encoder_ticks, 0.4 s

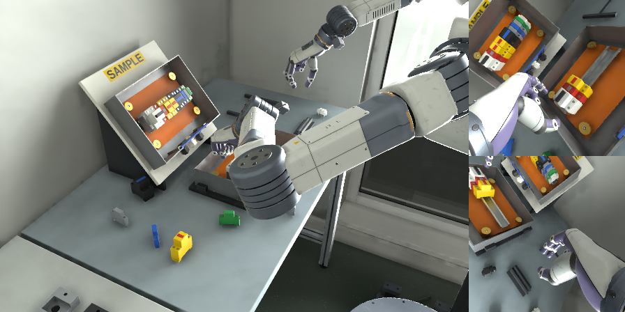R joints 93 42 -112 98 72 -35 27, 590 -125 179, 0 0 -100, 77 64 0, 26, tips 15 26 124, 24 67 125, 7 67 125, -10 40 66, -22 39 59. L joints 51 61 -74 113 34 -57 58, 530 254 111, 1 1 -100, -99 10 -1, 40, tips 15 -9 124, 16 -84 125, 6 -44 70, -10 -41 61, -22 -40 56. Torso joints 778. Base. Camera -140 972 837, 55 -60 -59, -73 -68 0
3105,2529,775,3167,2872,1644,2353,26,15,26,124,24,67,125,7,67,125,-10,40,66,-22,39,59,2628,2738,1207,3330,2434,1403,2704,40,15,-9,124,16,-84,125,6,-44,70,-10,-41,61,-22,-40,56,778,0,0,2048

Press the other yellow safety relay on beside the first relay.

3104,2528,775,3165,2874,1644,2351,26,14,26,124,24,67,125,7,67,125,-10,40,66,-21,39,59,2653,2869,1156,3263,2722,1648,2280,40,15,-9,124,15,-84,126,6,-43,74,-10,-41,64,-21,-40,60,778,0,0,2048
